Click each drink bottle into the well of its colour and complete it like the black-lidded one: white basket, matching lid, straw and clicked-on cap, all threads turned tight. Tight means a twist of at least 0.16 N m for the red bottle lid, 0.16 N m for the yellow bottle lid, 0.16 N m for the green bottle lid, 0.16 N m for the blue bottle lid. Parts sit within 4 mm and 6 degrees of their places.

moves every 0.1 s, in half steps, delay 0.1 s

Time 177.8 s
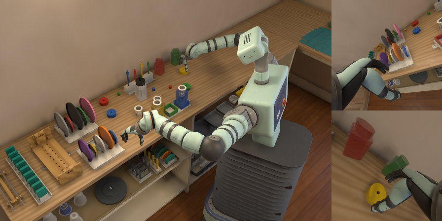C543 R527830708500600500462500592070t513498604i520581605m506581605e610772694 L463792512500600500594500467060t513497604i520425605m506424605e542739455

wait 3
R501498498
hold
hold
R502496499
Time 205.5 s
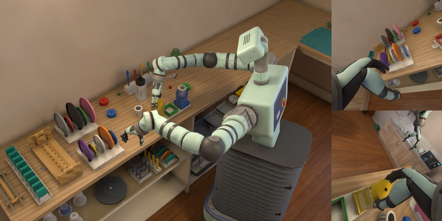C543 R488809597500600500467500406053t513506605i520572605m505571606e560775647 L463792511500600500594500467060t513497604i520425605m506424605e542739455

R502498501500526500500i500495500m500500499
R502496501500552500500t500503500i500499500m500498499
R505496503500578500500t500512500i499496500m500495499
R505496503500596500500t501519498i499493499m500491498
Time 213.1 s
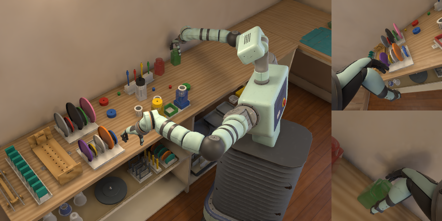C543 R515821734500600500442500582076t513495605i520584605m506583606e599769690 L463792512500600500594500467060t513497604i520425605m506424605e542739455

R504516499
Rt500503500i500496500m500496500
Rt500503500i500496500m500495500
Rt500503500i500496500
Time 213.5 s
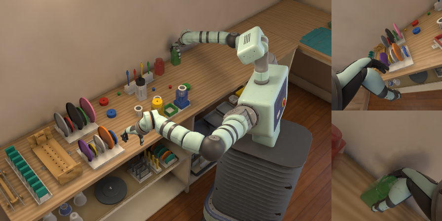C543 R515825734500600500443500582066t513499605i520578605m506579606e599770690 L463792512500600500594500467060t513497604i520425605m506424605e542739455

Rt500503500i500496500m500495500
Rt500503500i500496500m500495500
Rt500503500i500496500m500495500
Rt500503500i500496500m500495500
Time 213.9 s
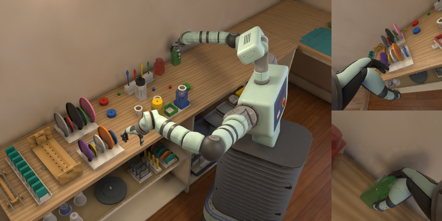C543 R515825734500600500443500582057t513503605i520573605m506573606e599770690 L463792512500600500594500467060t513497604i520425605m506424605e542739455

Rt500503500i500495500m500495500
Rt500498500m500499500
Rt500503500i500499500m500498499
Rt500514500i500495500m500494499
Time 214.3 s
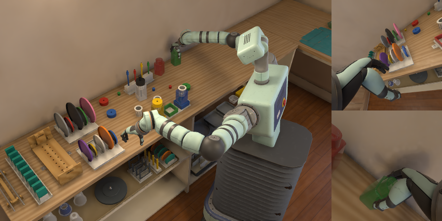C543 R515825734500600500443500582054t513503605i520569605m506570606e599770690 L463792512500600500594500467060t513497604i520425605m506424605e542739455

R502486499t501524498i499491499m499490498
R503472497t501526497i499489499m499488497
R502448487i499488498m499487497
R501430475t502525496i499487498m500486497
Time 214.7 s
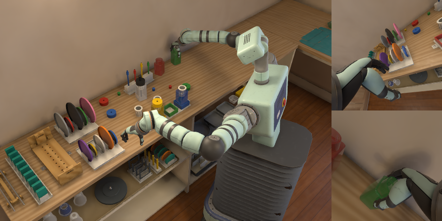C543 R515821733500600500443500582050t513506605i520569605m505569605e600767691 L463792512500600500594500467060t513497604i520425605m506424605e542739455

R498424451
R497426428500498500500m500487497
R494436412
R492446404498496501500
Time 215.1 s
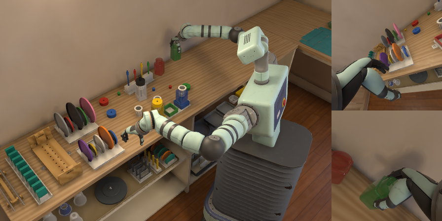C543 R514805721500600501442499581050t513506605i520569605m505568605e603760692 L463792512500600500594500467060t513497604i520425605m506424605e542739455

R493456400
R493462395499496498500e484472490
R493468394499496498500e477472486
R492472392
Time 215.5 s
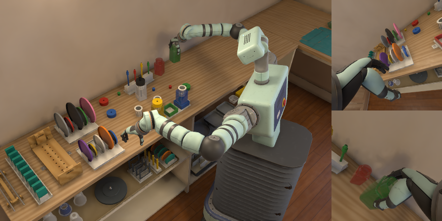C543 R512797699500600501440499580050t513506605i520569605m505568605e601754690 L463792512500600500594500467060t513497604i520425605m506424605e542739455

R492476392498496499500
R493478394
R493478394500496500500
R493478394500496500500
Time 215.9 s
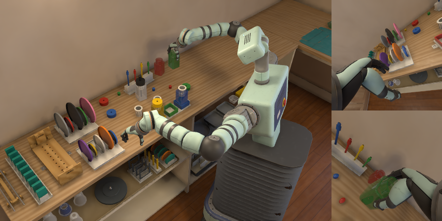C543 R510792676500600500438500579050t513506605i520569605m505568605e593749686 L463792511500600500594500467060t513497604i520425605m506424605e542739455

R493478395
R493478395498496501500
R493480394
R493482394499496498500t500525497
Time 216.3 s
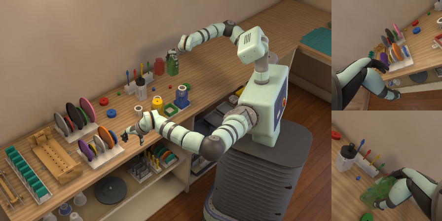C543 R508788652500600500436499577050t513506605i520569605m505568605e583744677 L463792511500600500594500467060t513497604i520425605m506424605e542739455

R493486395499496498500
R493492395498496501500
R494502397498496501500
R494514404500496500500
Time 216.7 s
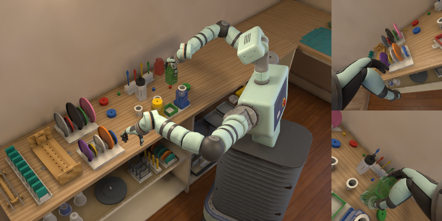C543 R505786629500600500434500575050t512506605i520569605m505568605e572739663 L463792511500600500594500467060t513497604i520425605m506424605e542739455

R496534424
R498552446
R501568475
R502574493
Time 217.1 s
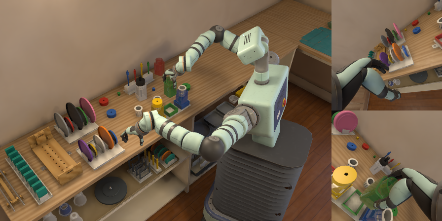C543 R504796613501600501433500574050t512506605i520569605m505568605e565743654 L463792511500600500594500467060t513497604i520425605m506424605e541739456

R504568501e489554503
R504554501
R504536501
R502518501
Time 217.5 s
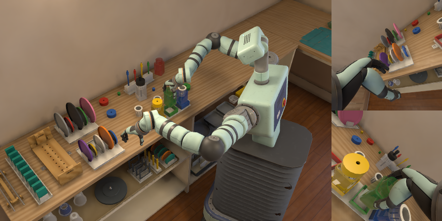C543 R504810613501600501433500574050t512506605i520569605m505568605e563752655 L463792512500600500594500466060t513497604i520425605m506424605e542739455

R502506501
hold
Rt502526497
hold
hold
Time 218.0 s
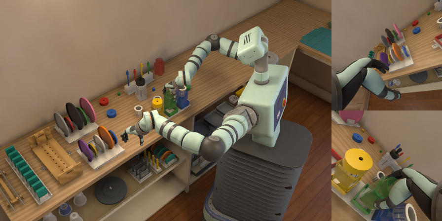C543 R504812613501600501433500574050t512506605i520569605m505568605e563752655 L463792511500600500594500467060t513497604i520425605m506424605e542739455

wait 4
R504504501500498500500
R504512501
R504518501500498500500
R502522499
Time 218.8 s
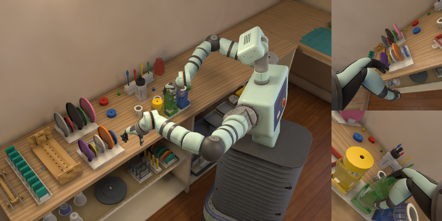C543 R504815613501600501432500573050t512506605i520569605m505568605e563754655 L463792511500600500594500467060t513497604i520425605m506424605e542739455

R502522499
R502516501
R504506501
hold
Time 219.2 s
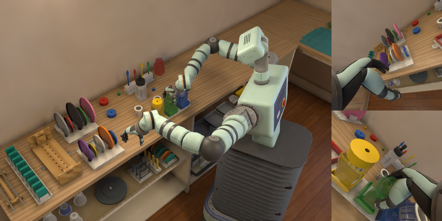C543 R504819613501600501432500573050t512506605i520569605m505568605e563757655 L463792511500600500594500467060t513497604i520425605m506424605e542739455

hold
hold
R502504501t504538491i499482497m499481495
R502512501t505546486i498477496m499477493
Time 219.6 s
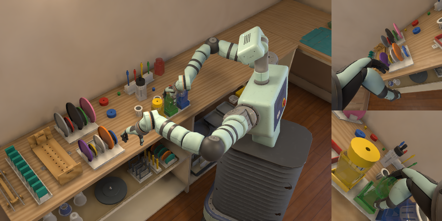C543 R504820613501600501432500573050t512506605i520569605m505568605e563757655 L463792511500600500594500467060t513497604i520425605m506424605e542739455

R502514501t505548484i498476495m499476492
R502514501
R502512501i499475494
R502510499
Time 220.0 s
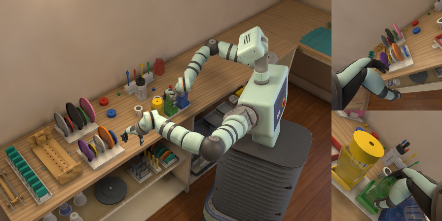C543 R504823613501600501432500573049t513507605i519569605m505568605e563759654 L463792511500600500594500467060t513497604i520425605m506424605e542739455

R502514501
R502518501
R502522501
R502524501
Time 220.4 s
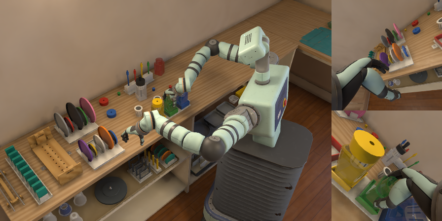C543 R504823613500600501432499573049t513506605i520568605m505568605e562760654 L463792511500600500594500467060t513497604i520425605m506424605e541739456

R504524501
hold
hold
R504512499
R504504499
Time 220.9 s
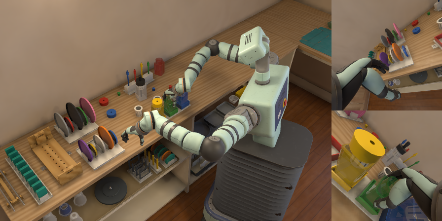C543 R504824613500600501432500573049t513506605i520568605m505568605e562760654 L463792511500600500594500467060t513497604i520425605m506424605e541740456

R504498501
R504494501
R504492499
R504490499
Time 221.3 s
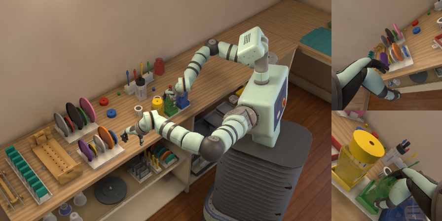C543 R504823613501600501432500573049t513506605i520568605m505568605e562759654 L463792511500600500594500466060t513497604i520425605m506424605e541739456

hold
hold
R504492499500498500500t502537491i498481497m500481495
R504492499500496500500t500513499i499494499m500493499
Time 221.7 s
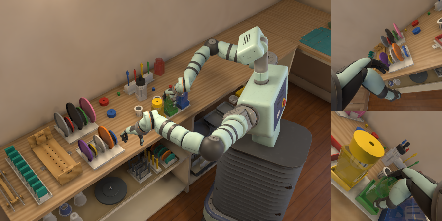C543 R504823613501600501432500573049t513506605i520569605m505568605e562759654 L463792511500600500594500467060t513497604i520425605m506424605e542739455

R504492501500498500500t500499500i500501500m500501500
R504492501500502500500t500498500
Rt500498500i501501500m500501500
R502492499t500498500i500501500m500501500
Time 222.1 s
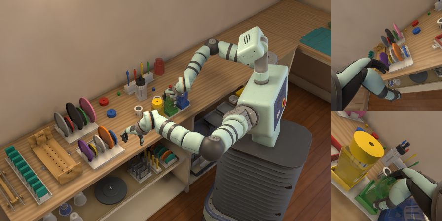C543 R504822613501600501432500573055t514503605i520571605m505571606e562759654 L463792511500600500594500467060t513497604i520425605m506424605e542739455

R502486501t500495500i500505500m500505500
R504474501t499496500i500507500m500508500
R504452501t499499500i500505500m500505500
R501434502t499502500i500501500m500501500
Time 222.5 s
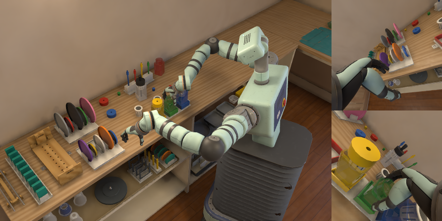C543 R504816613501600501432500573065t513499605i520577605m505577606e563755655 L463792511500600500594500467060t513497604i520425605m506424605e542739455

R494432508500496500500t500503500
R482440518500490500500
R464458534498478501500i500499500
R448476549499470502500t500501500
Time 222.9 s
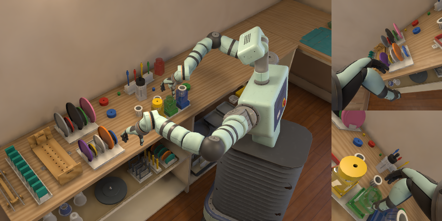C543 R499804617501600500425501566061t513502605i520576605m505576606e565751658 L463792511500600500594500467060t513497604i520425605m506424605e542739456

R445500554501468502500
R450520550501470502500
R463546536499478502500
R478566523499486502500
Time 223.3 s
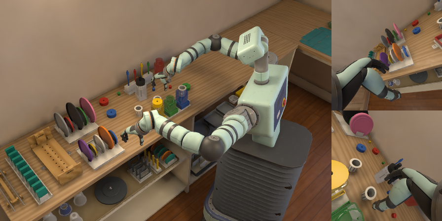C543 R488809627501600500413501550061t513502605i520576605m505576606e567760663 L463792511500600500594500467060t513497604i520425605m506424605e542739455

R491566511501492502500
R499554502
R502536501
R504522501
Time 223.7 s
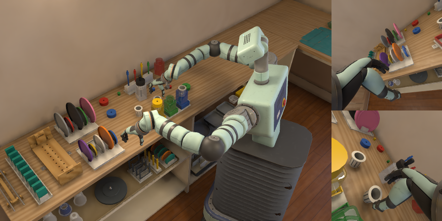C543 R487821629500600501411500546061t513502605i520576605m505576606e567768663 L463792511500600500594500467060t513497604i520425605m506424605e542739455

hold
R502500499
hold
hold
R502504501
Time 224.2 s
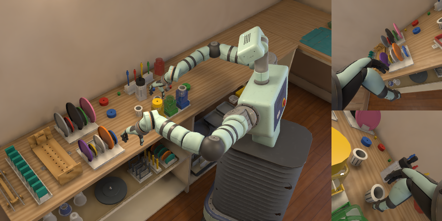C543 R487823628500600500411500547061t513502605i520576605m505576606e567769663 L463792511500600500594500467060t513497604i520425605m506424605e542739455

R502516501498500501500
R504528501
R504532501t500503500i500497500m500498500
R502524499t500505500i500495500m500495500
